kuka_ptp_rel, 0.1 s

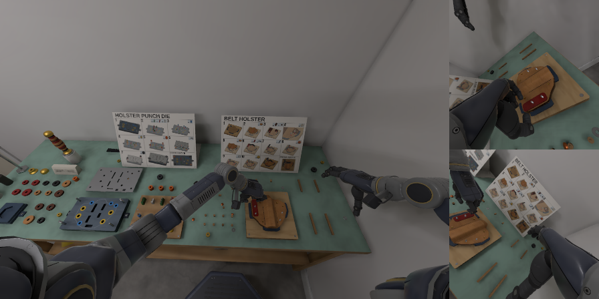R joints 97 87 -108 107 90 -38 -14, 408 -380 231, 0 0 -100, 94 34 0, 96, tips 15 -28 114, 22 121 114, 4 122 116, -12 122 112, -28 115 94. L joints 1 32 -50 66 51 -61 -48, 438 -100 70, 0 0 -100, -10 100 0, 19, tips 17 -23 106, 17 -70 108, 6 -44 74, -10 -41 65, -22 -40 59. Torso joints 729. Base. Head 3 48. Camera 112 1 769, 67 4 -74, 5 -100 0

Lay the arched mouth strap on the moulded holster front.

R: PTP_REL {A1 0.00, A2 -0.04, A3 0.00, A4 -0.09, A5 0.08, A6 -0.02, A7 -0.13}
L: PTP_REL {A1 3.18, A2 -1.63, A3 0.75, A4 2.00, A5 -1.94, A6 -0.68, A7 1.07}
L: GRIP(21.8)
